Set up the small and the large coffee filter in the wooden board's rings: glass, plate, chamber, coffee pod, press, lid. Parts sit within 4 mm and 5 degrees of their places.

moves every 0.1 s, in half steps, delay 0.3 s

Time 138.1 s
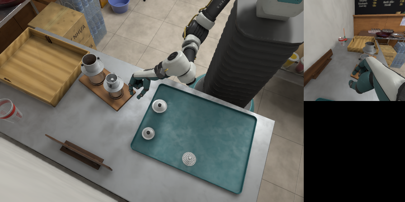C563 R486696348467579448412495547008t515531624i515563625m506544574r490541566l478539560e556691429

R577534436498472500500
R577532436498472500500
R577532436498472500500
R576532434498472500500
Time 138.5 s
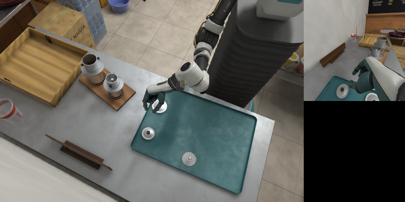C563 R501704334478579442405495529008t515531624i515563625m506544574r490541566l478539560e568694423

R576534434498472500500
R575534436498472500500
R575534438496472501500
R568530441496474501500
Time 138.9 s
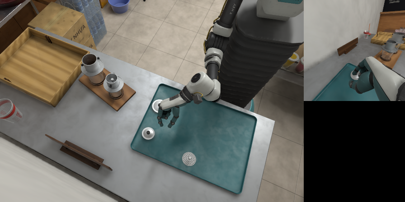C563 R517711320489578439401495510008t515531624i515563625m506544574r490541566l478539560e579695418

R559526449498478500500
R545518460498484500500
R535512471498486500500
R522506485
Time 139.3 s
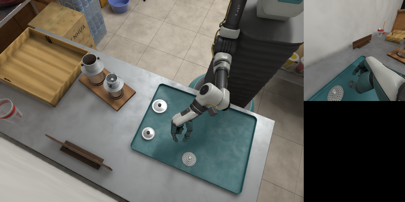C563 R532718307501577437400494492008t515531624i515563625m506544574r490541566l478539560e586694414

hold
hold
hold
hold
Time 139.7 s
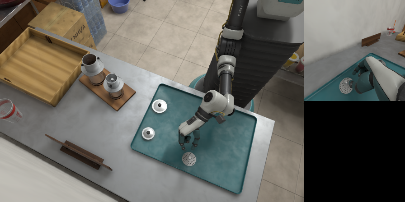C563 R538721302505577436401494484008t515531624i515563625m506544574r490541566l478539560e588693412

hold
R504506489t501495500i500505500
R507518476
R510528469502500500500t500496500
R509530474
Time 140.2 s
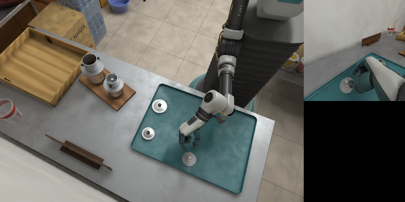C563 R538722301506577436401494484009t515530624i515564625m506544574r490541566l478539560e588693411

R507526482
R504520491
R502508498
hold
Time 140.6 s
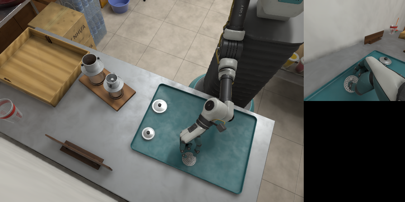C563 R539729295506577437401495484015t515526624i515568625m506544574r490541566l478539560e587689406

hold
R502496502
hold
Rt500505500i500496500
hold
Rt500505500i500496500
Rt500504500i500496500
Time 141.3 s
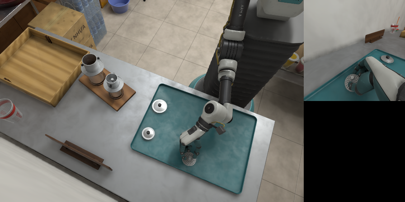C563 R539730295506577437401494484015t515526624i515568625m506544574r490541566l478539560e587689405

Rt500504500i500496500
Rt500504500i500496500
Rt500504500i500496500
Rt500500499i500499500
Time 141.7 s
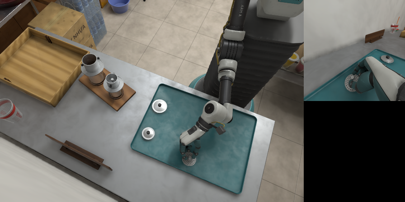C563 R539730295506577437401494484006t515532624i516563625m506544574r490541566l478539560e587689405

Rt500505498i501495498m500500499r500500499l501500499
Rt501510496i502490496m500500497r500500497l501500497
Rt501514495i502487495
R502496502i502488496m500500497r500500497l501500497
